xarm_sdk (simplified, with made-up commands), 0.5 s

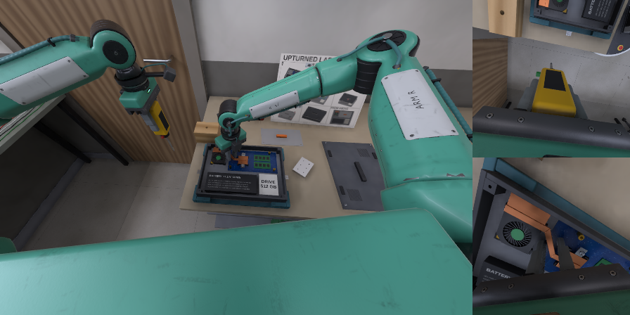R 503 -27 34, -6 0 -100, 51 -86 -3, 20. L 524 202 226, 0 -2 -100, -99 16 0, 42. Base. Camera 128 -6 572, 56 -6 -83, -10 -99 0
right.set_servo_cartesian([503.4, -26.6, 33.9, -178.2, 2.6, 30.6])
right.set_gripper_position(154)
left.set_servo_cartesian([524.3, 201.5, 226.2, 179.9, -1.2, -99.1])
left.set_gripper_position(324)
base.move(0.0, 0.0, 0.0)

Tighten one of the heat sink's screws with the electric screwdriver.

right.set_servo_cartesian([501.4, -28.5, 65.6, -176.4, 3.5, 28.7])
right.set_gripper_position(158)
left.set_servo_cartesian([523.7, 201.5, 227.6, 180.0, -1.1, -99.1])
left.set_gripper_position(244)
